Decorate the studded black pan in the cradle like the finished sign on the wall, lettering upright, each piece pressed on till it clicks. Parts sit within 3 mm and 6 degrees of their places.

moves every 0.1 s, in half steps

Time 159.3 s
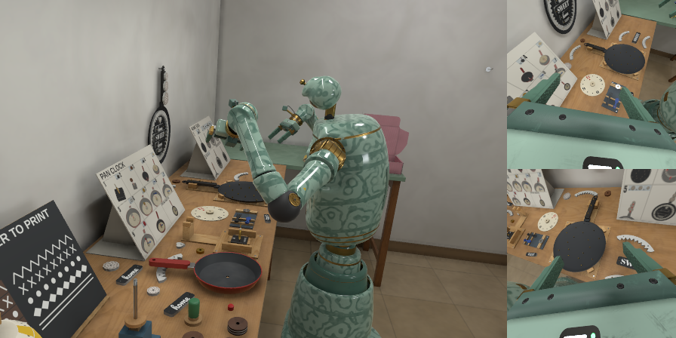C516 R534598726430565471465505594110e620616754 L481575585473556578596520519110e530598507

L500500500500500500460
L496504501499496496460
L489510504500492488460
R502498500 L479522506500484478474
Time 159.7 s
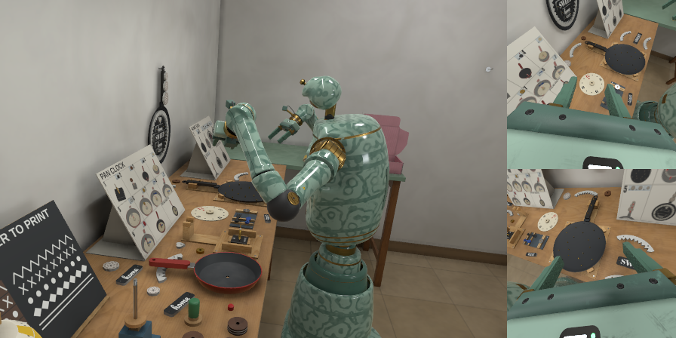C516 R534598726430565471466505594110e620616754 L479577585473558577596514523044e529598507

L467536507497474466500
L458548506496466458500
R500500500 L456552503494462458500
L457556499492458459500
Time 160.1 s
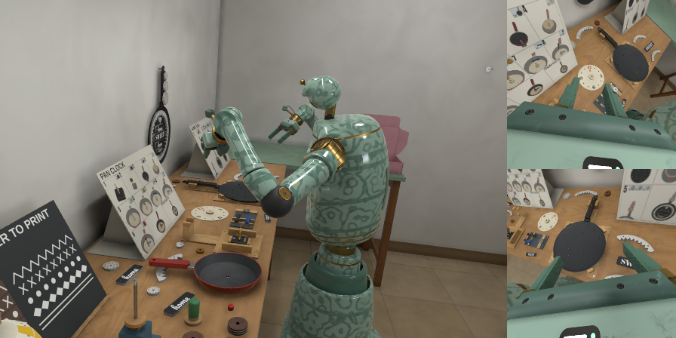C516 R534598726430565471466505594110e620616754 L470588586474569568587487547044e525596510

L458558494492456461500
L461558490490454463500
L461560481489454466500e481506518
L464560475487452468500e485508515
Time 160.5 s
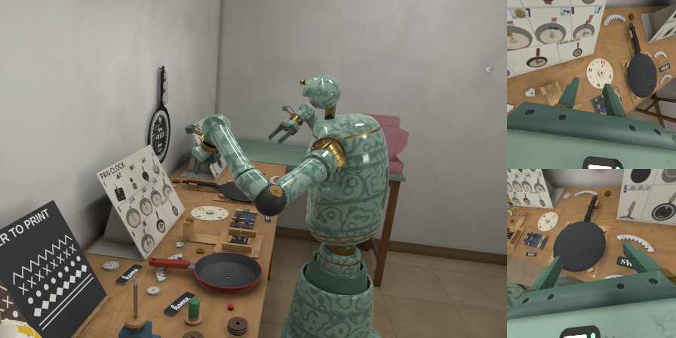C516 R534598726430565471466505594110e620616754 L461601583475581553559470575044e520597514

L467560470486450470500
L468558462487448474500
L470558455485446478500
L473558448484446481500
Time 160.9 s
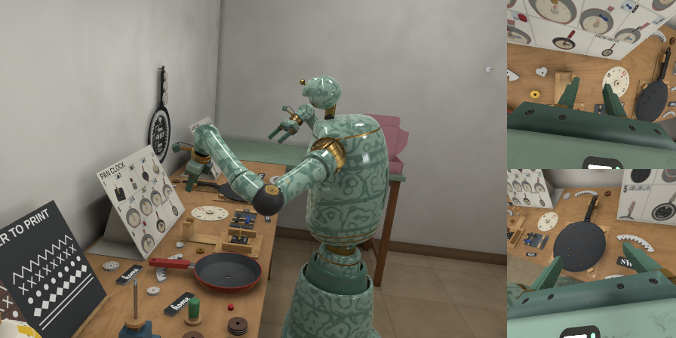C516 R534598726430565471465505594110e620616754 L454614574474591534518471594044e518598515

L476554444484446483500
L479550437485446485500
L482548430483444487500
L484546424482444491500
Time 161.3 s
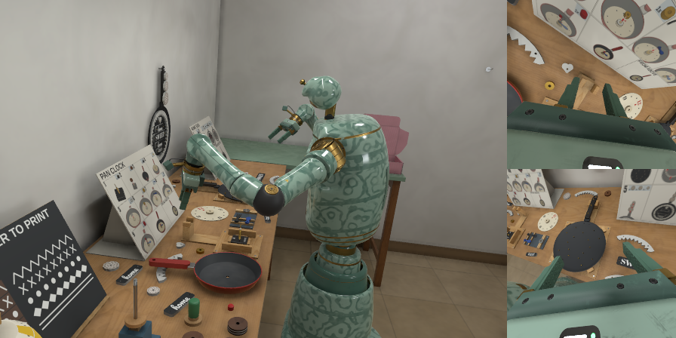C516 R534598726430565471465505594110e620616754 L449626560475596511475482595044e519598515

L486542419480444494500e509482486
L490538412481444496500e511470482
L493532407480444500500e513474483
L498532409480444502500e510482488
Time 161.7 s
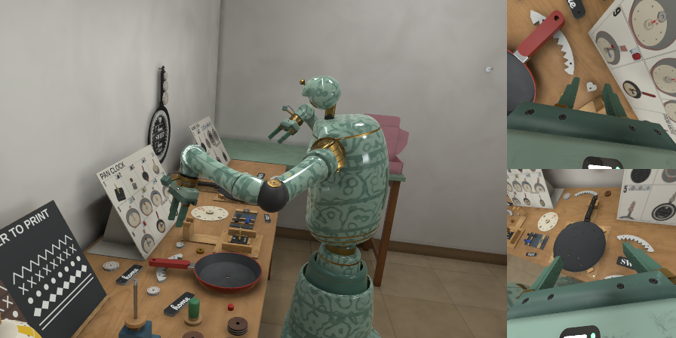C516 R534598726430565471465505594110e620616754 L447634540477596487436496577044e521593512

L500532412479444506500e508484490
L502540430483458506500e509494492
L503554453491478504500
L503556475498492500500
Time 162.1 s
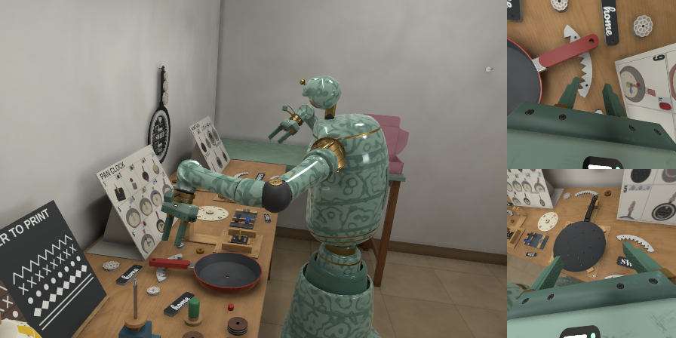C516 R534598726430565471465505594110e620616754 L447645527480594472419500558044e523592510

L502540489500498500500
L502520498
L500508502
L500500502
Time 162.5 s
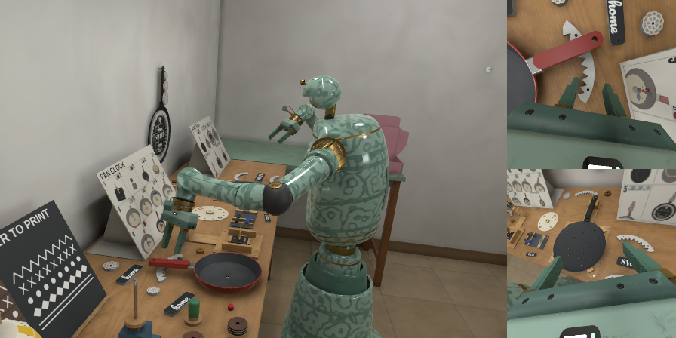C516 R534598726430565471465505594110e620616754 L447649526480594472418500558044e524594510

hold
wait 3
L501508494500496500500
L502518487500492500500
L503530487500490500500
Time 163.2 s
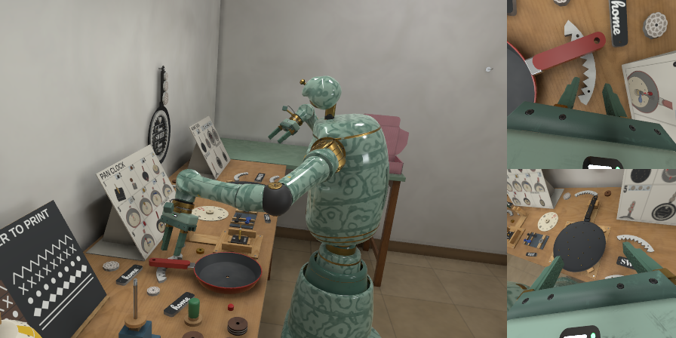C516 R534598726430565471465505594110e620616754 L448651525481594471417500555044e524595510

L502534491500490500500
L501526496
L502516498
L502506500
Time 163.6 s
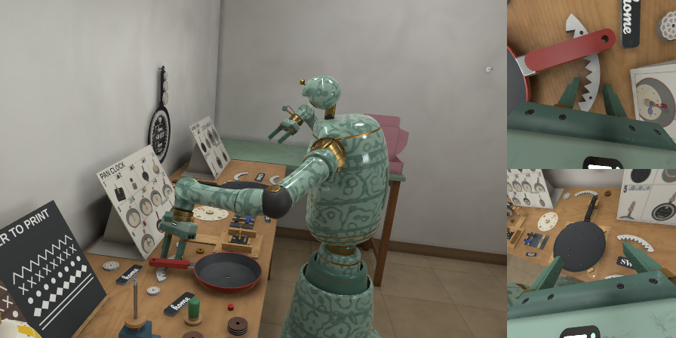C516 R534598726430565471465505594110e620616754 L448657523482594471414500552044e524597511

hold
hold
L500498500
L500496500
hold
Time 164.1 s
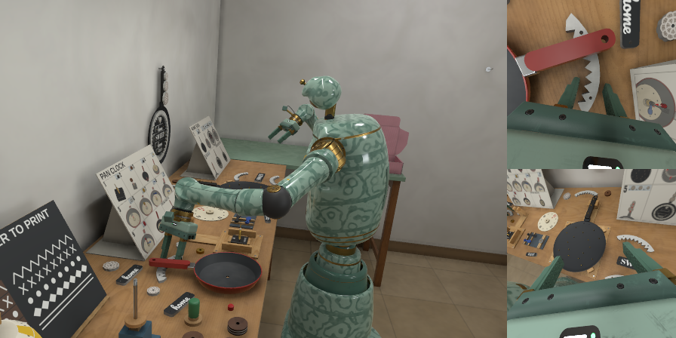C516 R534598726430565471465505594110e620616754 L448657523482594471414500552044e524597511

L502496500
hold
hold
L500498500500498500476
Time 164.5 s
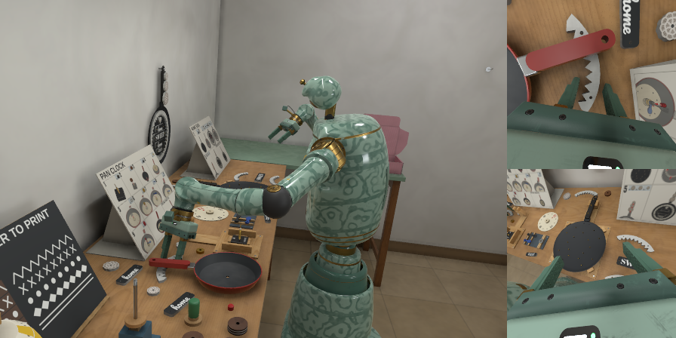C516 R534598726430565471465505594110e620616754 L448656523482594471414500552044e524597511

hold
hold
hold
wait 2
L500494502500502500500
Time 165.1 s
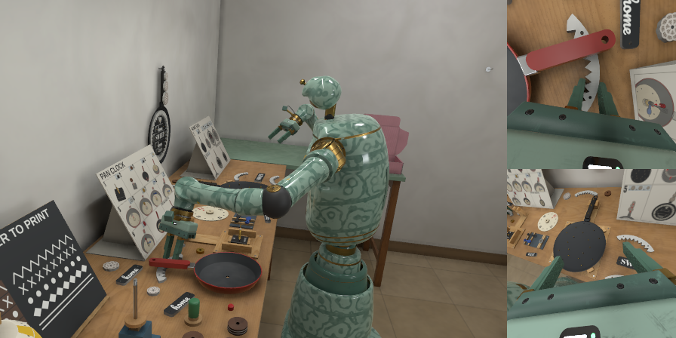C516 R534598726430565471465505594110e620616754 L448656524483594470414500551024e523597511

L502492510500508500500
L504492520502514500500
L504492532504522497500
L503492542505530495500
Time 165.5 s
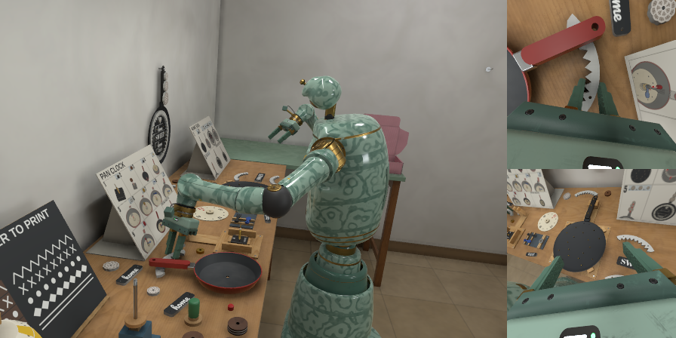C516 R534598726430565471465505594110e620616754 L448654529480595475422500562024e524597511

L504492548507532494500
L506492548507534494500
L506490548505534495500
L505484546505534495500
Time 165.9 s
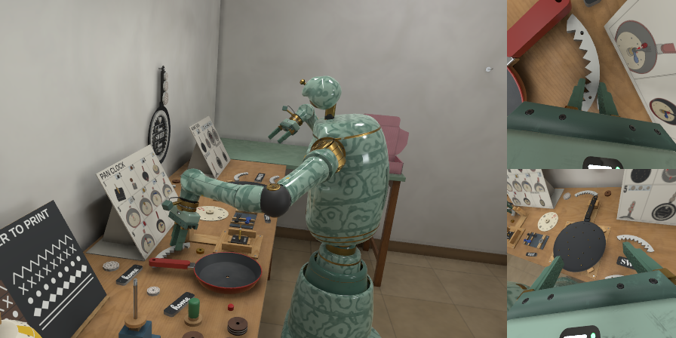C516 R534598726430565471465505594110e620616754 L449653540479596484440500580024e523596511

L505464536504528497500
L507446523502524500500
L515434522500526500500
L522428530498534500500
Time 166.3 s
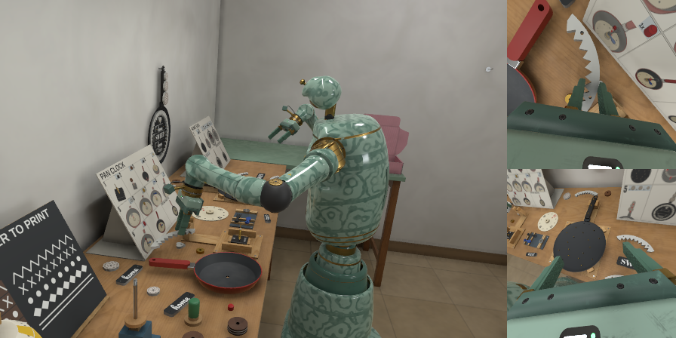C516 R534598726430565471465505594110e620616754 L452640546476597489459500591024e523592510

L533434544500542502500
L543444561500546502500
L549462578500546500500
L553480591500548500500
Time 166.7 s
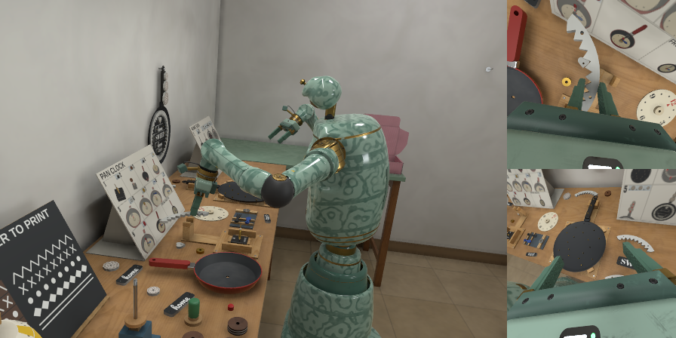C516 R534598726430565471465505594110e620616754 L461630561473596498493500600024e524588509

L554492597500548500500
L554496597502548502500
L554500595502548502500
L554502597502550500500
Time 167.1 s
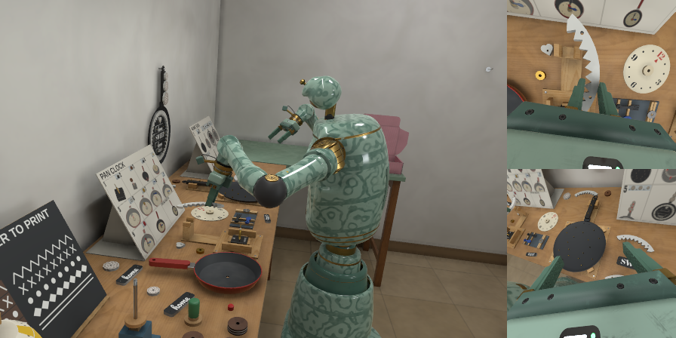C516 R534598726430565471465505594110e620616754 L473629582472596508529501596024e519590512

L554502597502550500500
L554504597502548502500
L555504599502548502500
L557502599502550502500
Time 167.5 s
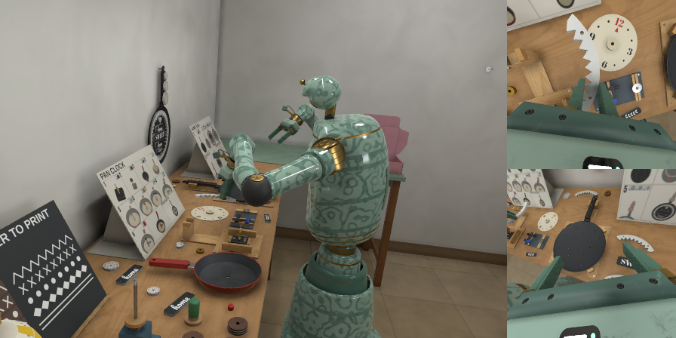C516 R534598726430565471466505594110e620615754 L485630603476595518562501578024e510594522

L556502597502550502500
L556502597502548500500
L556504597504548499500
L556502597504548499500
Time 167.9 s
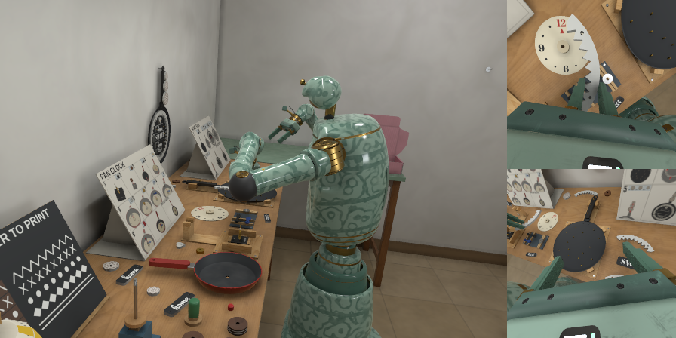C516 R534598726430565471466505594110e620615754 L497631625485595527587500550024e501597538

L558502596502548502500
L558502596502548502500
L559502598504546499500
L558502596504544499500
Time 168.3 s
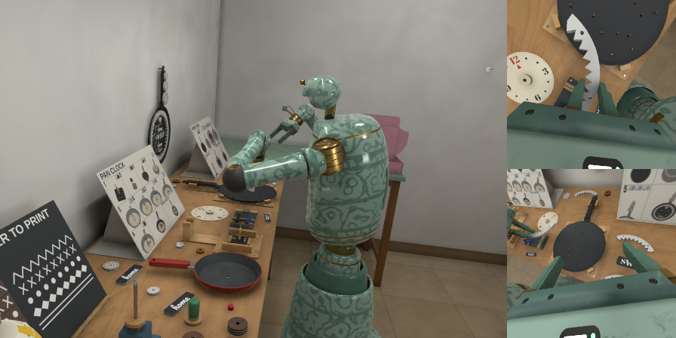C516 R534598726430565471466505594110e620615754 L510632646495595531599500516024e494598559

L558502594504544499500
L556504595504544499500
L556514593504542499500
L555526589502542500500e516518591
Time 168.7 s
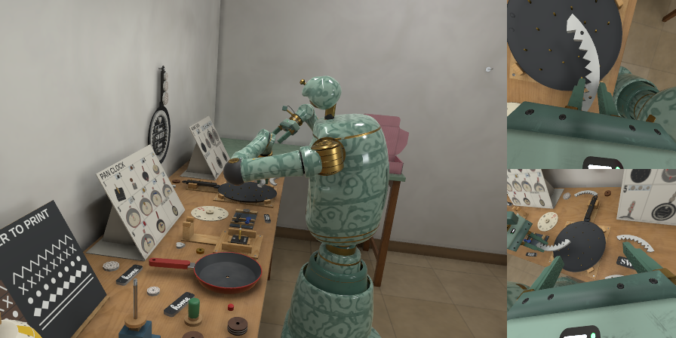C516 R534598726430565471466505594110e620615754 L523634667506594533598500482024e494598581

L548540576502540500500
L539554561504536499500
L524554540504530499500
L513546522502522500500
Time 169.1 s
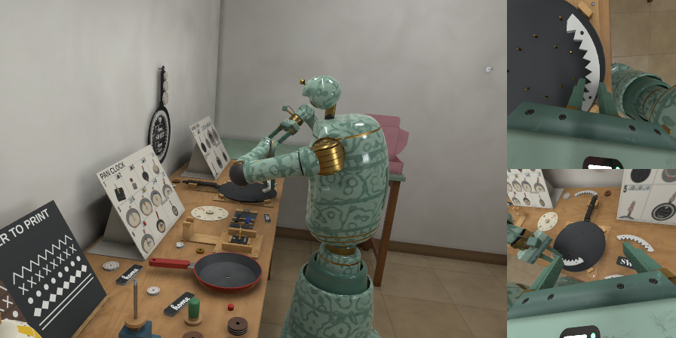C516 R534598726430565471466505594110e620615754 L530645678514594531591500458024e498604594

L506532509502512498500
L502520502502506500500
hold
L500502498500500500500
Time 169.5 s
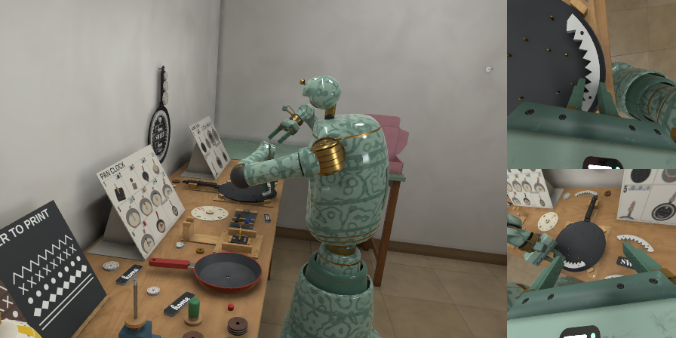C516 R534598726430565471465505594110e620615754 L531649679516594531589500454024e499606594

hold
hold
L500498500
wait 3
L498500500500498500500
L494504501500496500500
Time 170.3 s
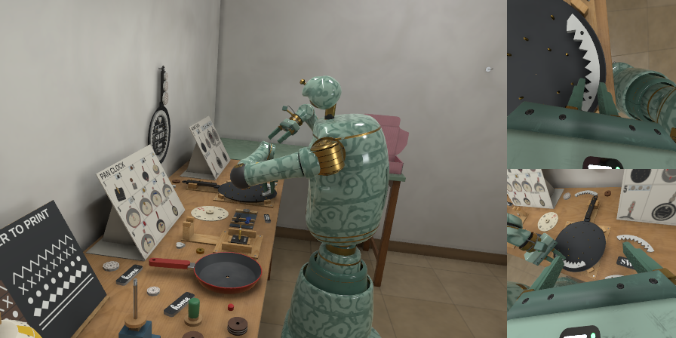C516 R534598726430565471465505594110e620616754 L530649679516594531589500454024e499606594

L495506503
L496508501500498500500
L498510500500498500500
L498512500
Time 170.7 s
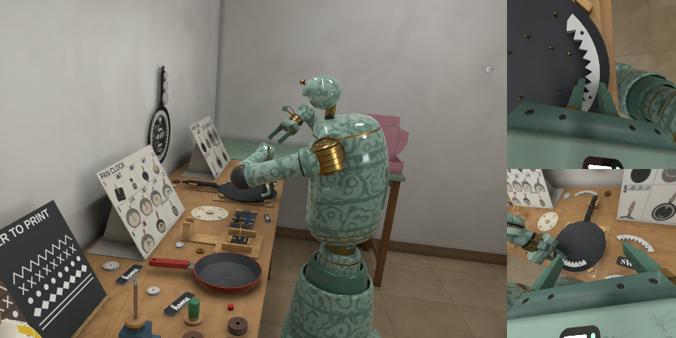C516 R534598726430565471465505594110e620616754 L529651680515594531590500456024e500607594

L500510500
L502508500
L502506500
L500504500
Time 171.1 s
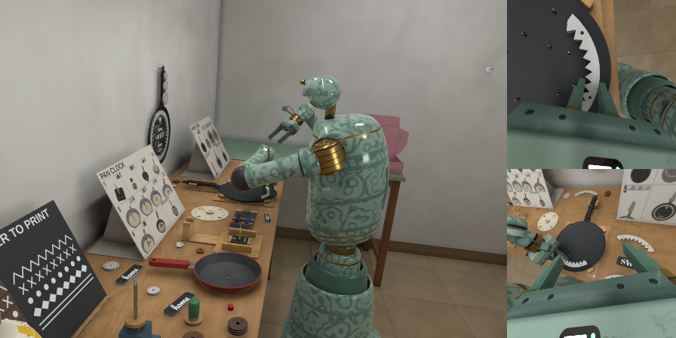C516 R534598726430565471465505594110e620615754 L529653680515594531590500456024e500608594

hold
hold
hold
L500500500500500500510
L500500500500500500505
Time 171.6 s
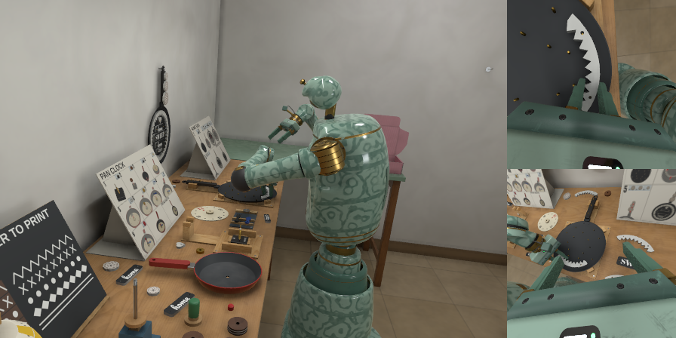C516 R534598726430565471465505594110e620616754 L529654680515594531590500456034e500608594

hold
hold
L502496500
L502490500
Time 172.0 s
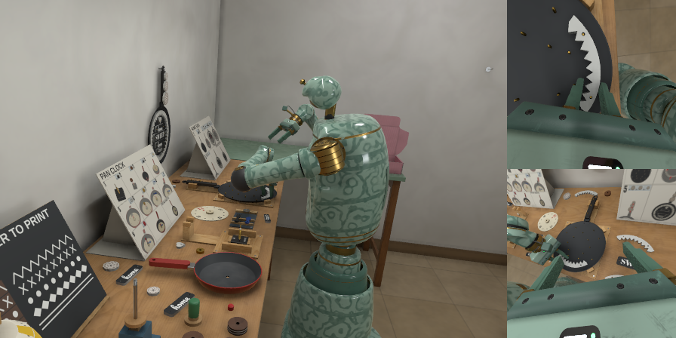C516 R534598726430565471465505594110e620616754 L529653680515594531590500456029e500608594

L500488498
L500490498
L500492500
hold
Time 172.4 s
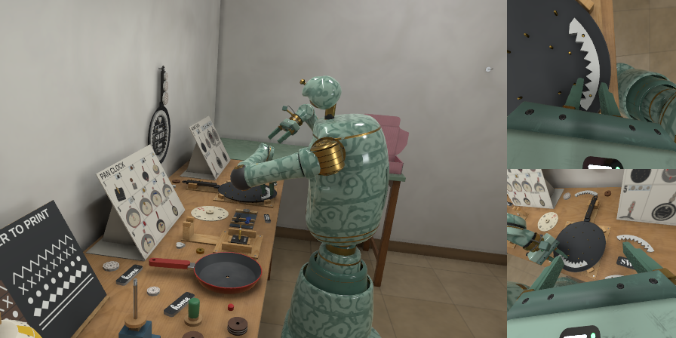C516 R534598726430565471465505594110e620616754 L529651680515594531590500456029e500607594

hold
hold
L505500513500500500471
L508498529
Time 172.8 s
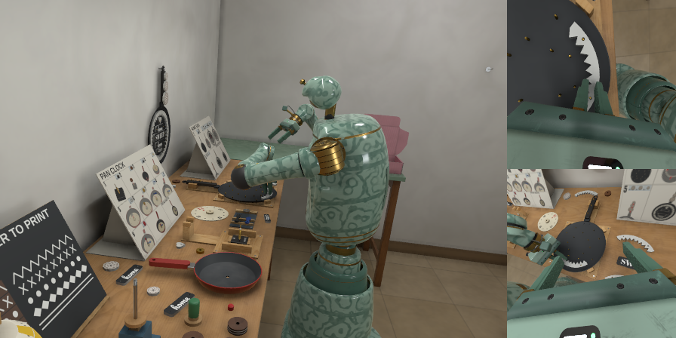C516 R534598726430565471465505594110e620616754 L530651682516594531590500456000e500607595

L510498539
L510498537
L508500527
L506500517
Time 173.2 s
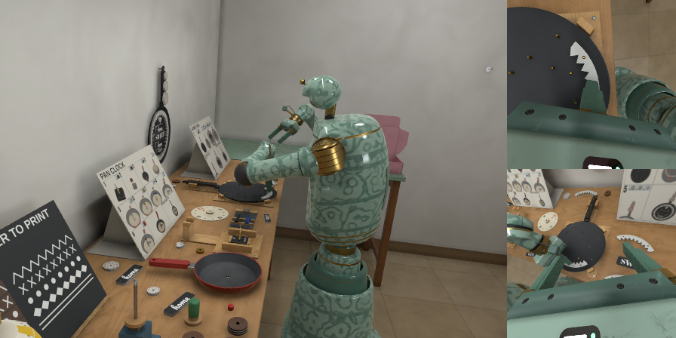C516 R534598726430565471466505594110e620615754 L531651689515594531590500456000e503606602

L504500507
L502502502e504510501
L500508498
L500510500
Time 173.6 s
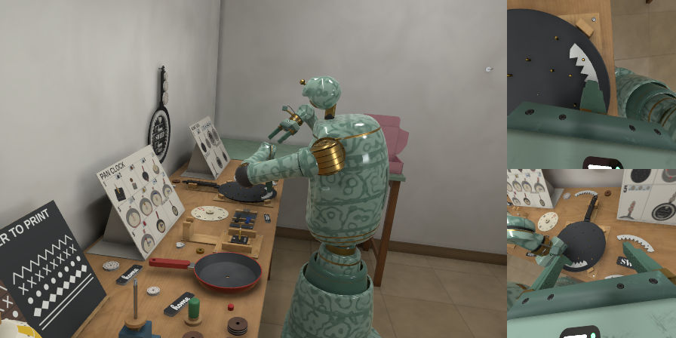C516 R534598726430565471465505594110e620616754 L532653689515594531590500456000e504608603

L500506500
hold
hold
L502502498
L502504498
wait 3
L502508500
L502512502
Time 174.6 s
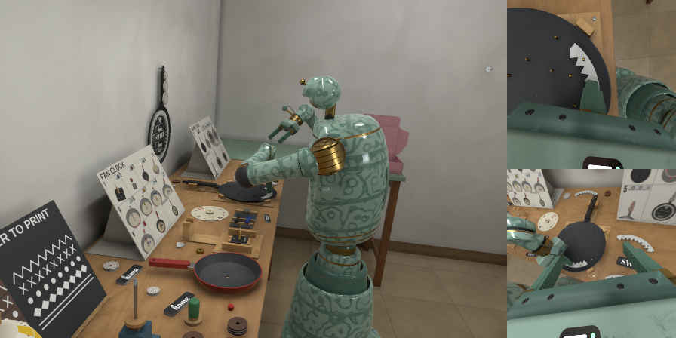C516 R534598726430565471465505594110e620616754 L532653689515594531590500456000e504608603

L502518502
L503524504
hold
hold
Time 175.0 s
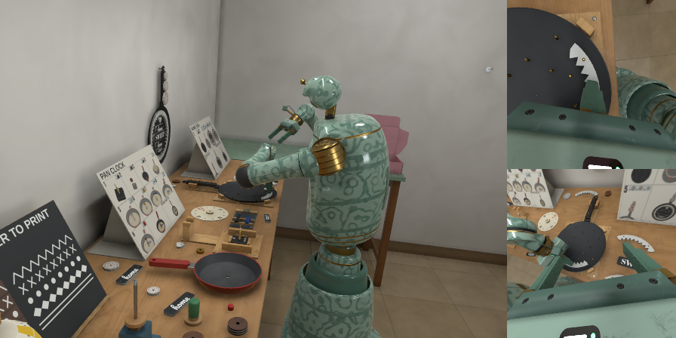C516 R534598726430565471465505594110e620616754 L531653690515594532590500456000e504608603

L502512502
L502504500
hold
L502502500
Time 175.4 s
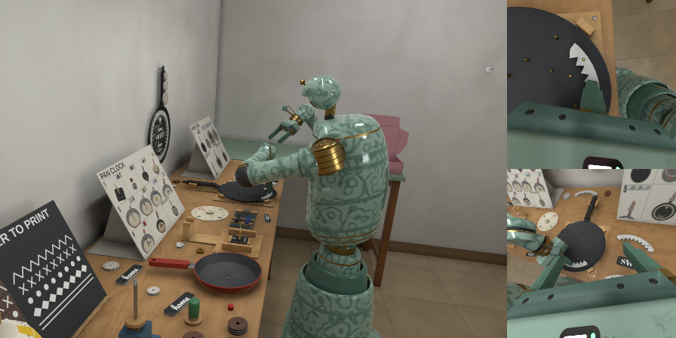C516 R534598726430565471466505594110e620616754 L531653690515594531590500456000e504608603

hold
hold
R491504498493502497460 L502488500500500500540
R481508496482506493460 L502468500500498500540
R466514493469512486460 L497438496500488500540
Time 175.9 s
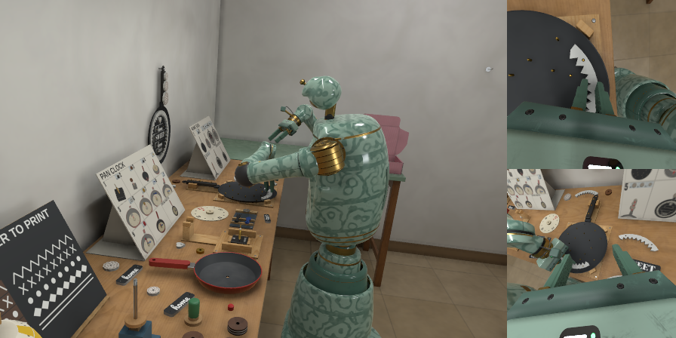C516 R532599726431565468468512594070e619615754 L532650690515594531590500457030e503606604

R452522485459516478473 L491416487500478500513
R445528479455518470500 L480410471500474500500
R440532474456518464500 L468418453500472500500e474462462
R436536468459520459500e440466526 L456444433500472500500e472478440
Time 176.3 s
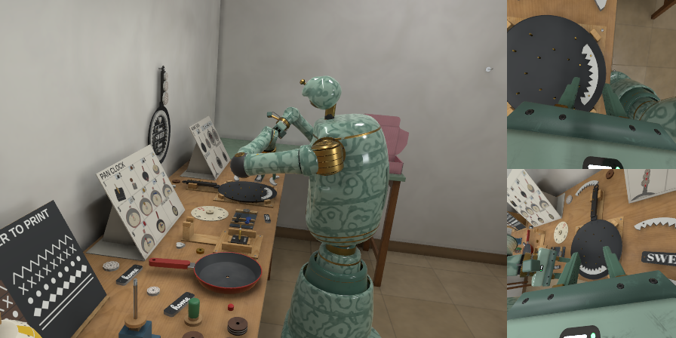C516 R520605722441566454486547587043e610611759 L528632684509594534597500474043e498597599

R436540466463522457500e431466524 L447470419500472500500e471490420
R440544465470524453500e420476516 L443488412498472500500e477500409
R444548466477526449500e406498501 L441496410498472500500
R447550468485528448500e398512488 L440502408498472498500
